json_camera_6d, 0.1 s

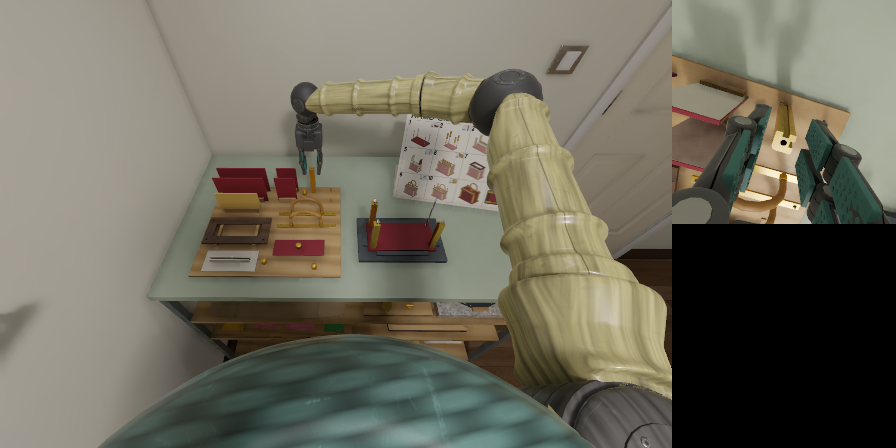R -83 -197 936, 0 63 77, 100 -1 1, 35. Base. Head -10 51. Camera 730, 0 -63 -78
{"arm": {"position": [-0.083, -0.197, 0.936], "rotation": [-0.016, -0.774, 0.633, 1.000, -0.009, 0.014], "gripper": 0.035}, "base": [0.000, 0.000, 0.000], "head": [-0.173, 0.889]}

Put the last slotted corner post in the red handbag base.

{"arm": {"position": [-0.084, -0.188, 0.946], "rotation": [-0.016, -0.774, 0.632, 1.000, -0.009, 0.014], "gripper": 0.035}, "base": [0.000, 0.000, 0.000], "head": [-0.173, 0.889]}
